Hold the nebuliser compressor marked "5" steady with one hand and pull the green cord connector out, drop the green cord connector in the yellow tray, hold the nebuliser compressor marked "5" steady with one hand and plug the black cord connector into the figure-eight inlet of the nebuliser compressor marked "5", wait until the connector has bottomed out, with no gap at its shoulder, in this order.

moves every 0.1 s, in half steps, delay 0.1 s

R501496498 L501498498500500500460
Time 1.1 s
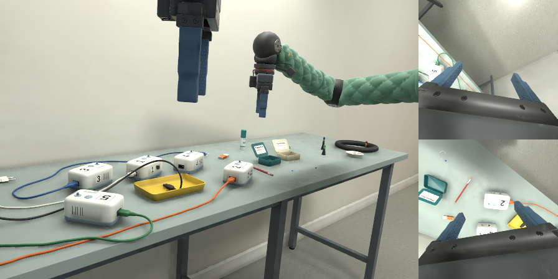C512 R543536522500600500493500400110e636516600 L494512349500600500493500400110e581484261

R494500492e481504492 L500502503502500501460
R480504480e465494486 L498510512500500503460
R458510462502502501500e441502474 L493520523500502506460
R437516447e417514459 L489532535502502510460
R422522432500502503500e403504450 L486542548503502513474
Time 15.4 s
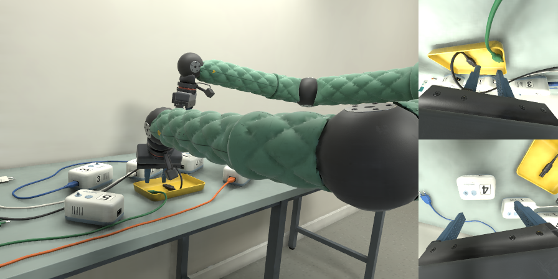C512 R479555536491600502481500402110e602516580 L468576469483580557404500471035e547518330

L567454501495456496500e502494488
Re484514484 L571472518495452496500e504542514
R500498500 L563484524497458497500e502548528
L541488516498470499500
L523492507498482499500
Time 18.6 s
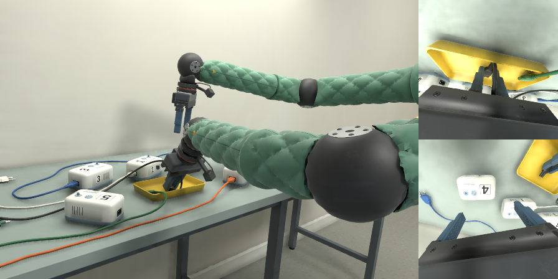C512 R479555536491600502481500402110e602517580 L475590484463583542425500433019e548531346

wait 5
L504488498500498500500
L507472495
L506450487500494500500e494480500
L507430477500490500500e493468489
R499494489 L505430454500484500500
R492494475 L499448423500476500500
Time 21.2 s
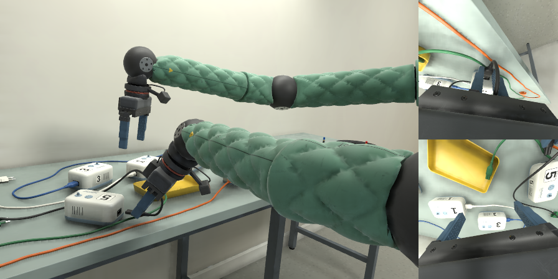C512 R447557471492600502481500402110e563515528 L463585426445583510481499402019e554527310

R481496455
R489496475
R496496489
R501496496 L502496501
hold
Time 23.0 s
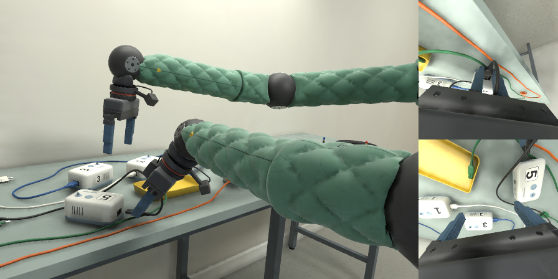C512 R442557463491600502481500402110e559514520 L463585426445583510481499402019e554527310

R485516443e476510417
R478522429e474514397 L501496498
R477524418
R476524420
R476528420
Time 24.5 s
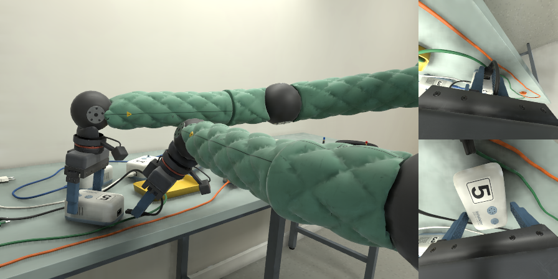C512 R432584432491600502481500402094e553521483 L463585426445583510481499402019e554527310

L502498501
hold
hold
R504496501500500500460
R504496501500500500460
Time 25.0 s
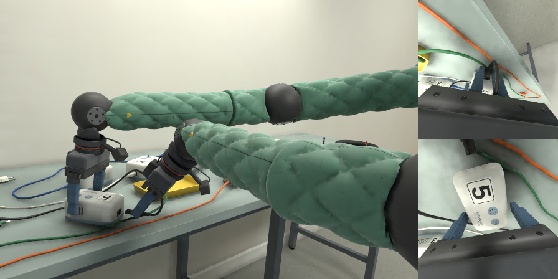C512 R432585432492600502481501402088e553521483 L463585426445583510481499402019e554527310

R504496501500500500460
R505496504499500502490
R505496504499500502490
R505496504500500500490
hold
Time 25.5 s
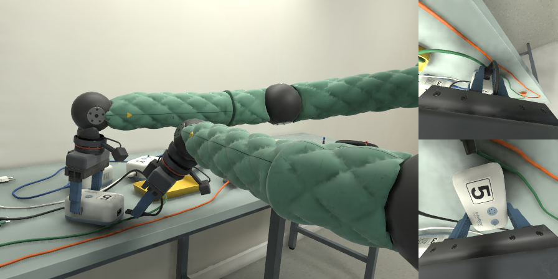C512 R432585432492600502481501402075e553521483 L463585426445583510481499402019e554527310

hold
L493498502497500500500
L483500504496498499500
L485500506
L489498504
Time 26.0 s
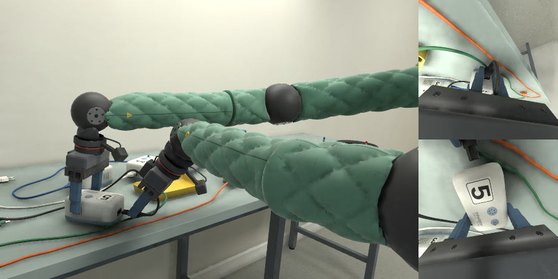C512 R432585432492600502481501402075e553521483 L460586427445583508482497402019e553527313

L493498502
L497498503
R504496501 L500498503
L500498503
L497498503
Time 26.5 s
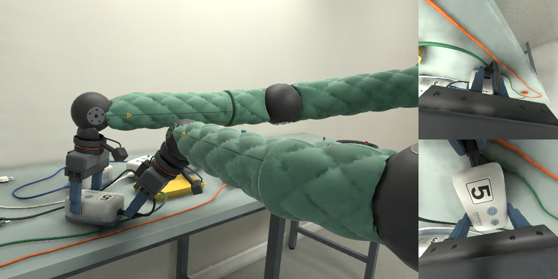C512 R432585432492600502481501402075e553521483 L459586427445583508482497402019e553527314

L497498503
L496498502
L493498502
L489498504
L489496504e492502525
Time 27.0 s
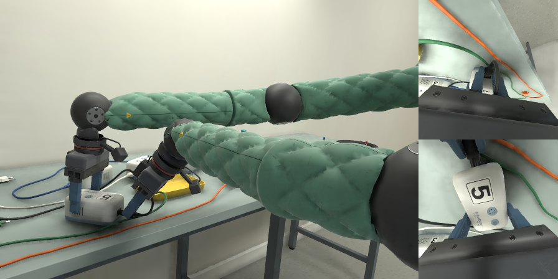C512 R431585432491600502480501402075e553521483 L457586427445583508482498402019e553527315

L492496504e495500519
hold
hold
hold
R510496501 L493496502
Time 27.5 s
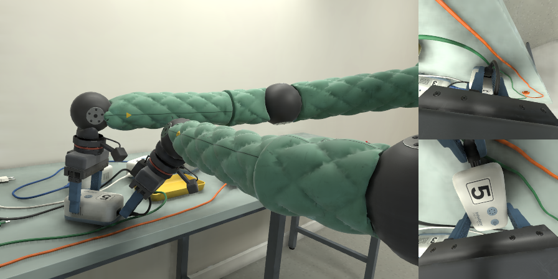C512 R431585432491600502481500402075e553521483 L456586427446583508482498402019e552526315

R513498500 L490496502
R517498499 L486496504
R518500497 L482496503
R519502495 L479496503
R522504495 L477496502
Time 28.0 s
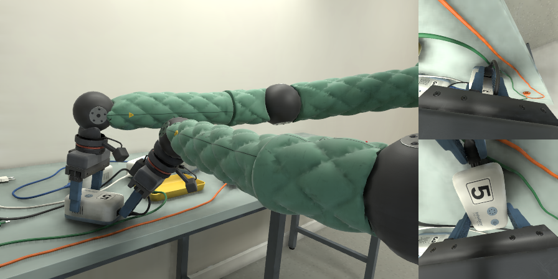C512 R431584433489599502480500402075e554522485 L456586428447584508481498402019e552526317

L479496503
hold
hold
hold
R517504496 L490494499
R514502496 L496494499
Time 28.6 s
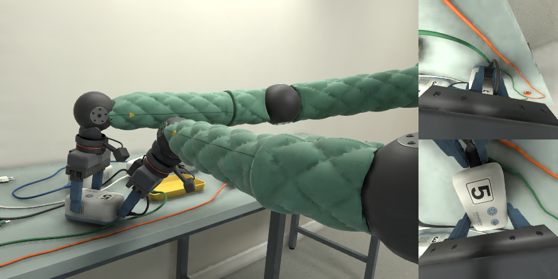C512 R432584433490599502481500402075e554522485 L455586428447584508481498402019e552526317

R510500498 L501494498
R506498500 L507494498
hold
L506494500
hold
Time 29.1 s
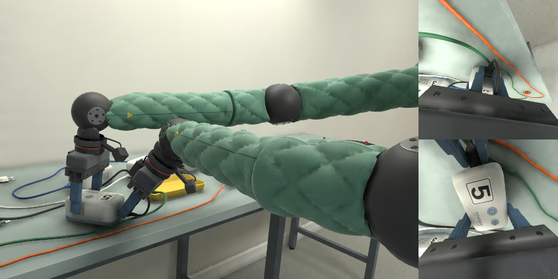C512 R432585432492600502481500402075e553521484 L455586428445583508482498402019e552527316

hold
R503496503500500500521 L506494500499500502517
hold
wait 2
R504496501
hold
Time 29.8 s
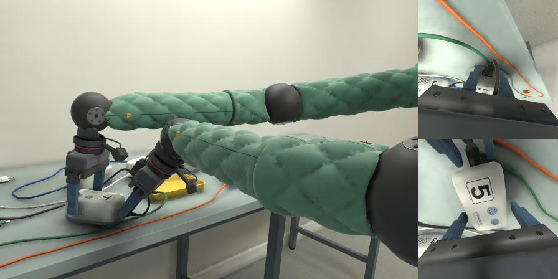C512 R432585432492600502481501402096e553521483 L456586427445583508482497402036e552527316

hold
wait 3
R506488502 L507490501
R506474502 L518478500
R506456502 L531462497e501492493
R507438501 L544448495e500484487
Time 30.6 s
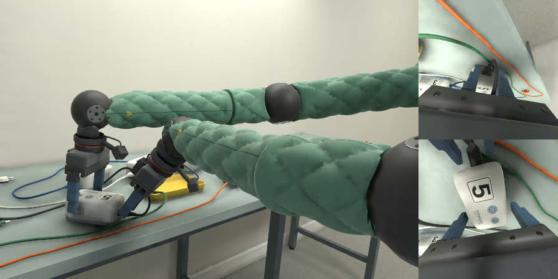C512 R432582433492600502481501402096e553519485 L458583427445583508482497402036e553525313

R510426506 L553440493e504480477
R515422513 L560436491e504480477
R517424520 L563438490e506482474
R519426521 L564442489e507486477
R519440521 L556448490e505488481
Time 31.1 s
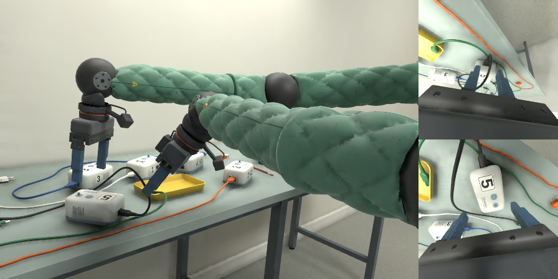C512 R435563435491600502481501402096e553512495 L473568424445583508482497402036e555518303

R512458513 L536462494e503494490
R508474509 L523478498e500500500
R505486504 L511490499e498502506
L506496500e498504506
R504496501
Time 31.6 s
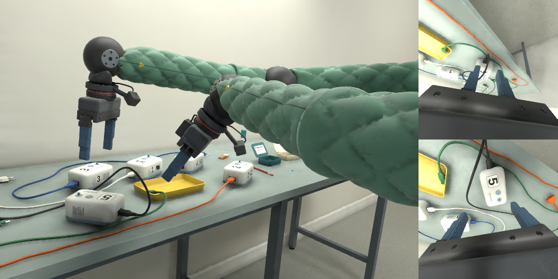C512 R436555438492600502481501402096e553510497 L480561422445583508482497402036e556516300

hold
hold
hold
hold
hold
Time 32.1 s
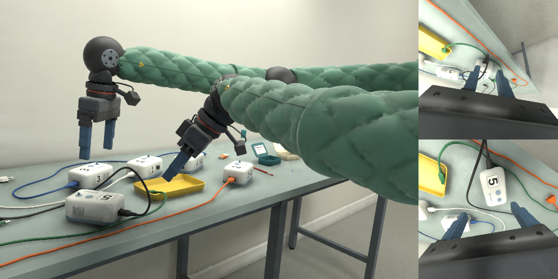C512 R437555438492600502481501402096e553510498 L480561422445583508482497402036e556515300

hold
hold
hold
hold
hold
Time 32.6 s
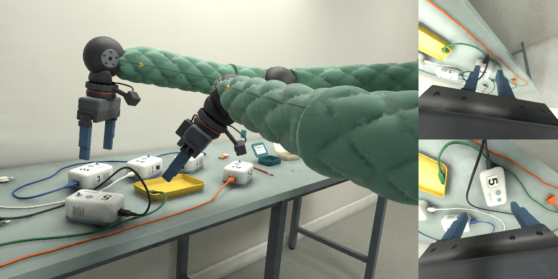C512 R437555438492600502481501402096e553510498 L480561422445583508482497402036e556516300

hold
hold
hold
hold
hold
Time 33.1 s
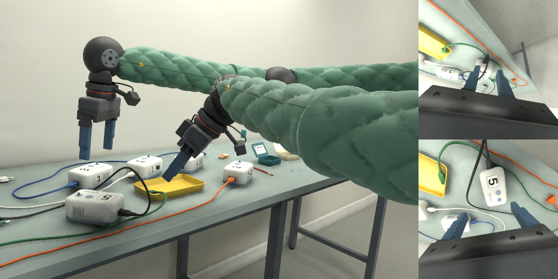C512 R437555438492600502481501402096e553510498 L480561422445583508482497402036e556516300

done
